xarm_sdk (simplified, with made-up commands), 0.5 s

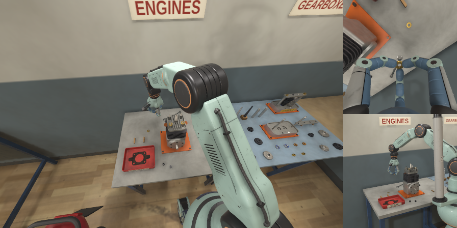R 552 227 167, 0 1 -100, 96 27 1, 15, tips 0 -16 132, 13 7 132, -13 8 132. Base. Head -8 50. Camera 47 199 744, 64 -9 -77, -14 -99 0
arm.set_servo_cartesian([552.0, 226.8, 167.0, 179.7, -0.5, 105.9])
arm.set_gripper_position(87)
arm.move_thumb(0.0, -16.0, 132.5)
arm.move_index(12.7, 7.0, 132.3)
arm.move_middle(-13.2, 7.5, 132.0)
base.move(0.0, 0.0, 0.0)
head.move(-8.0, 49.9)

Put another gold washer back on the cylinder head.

arm.set_servo_cartesian([513.6, 176.5, 276.6, 180.0, -0.5, 105.9])
arm.set_gripper_position(0)
arm.move_thumb(0.0, -8.1, 127.5)
arm.move_index(2.7, 0.0, 125.3)
arm.move_middle(-3.2, 1.5, 125.0)
base.move(0.1, -0.1, 0.0)
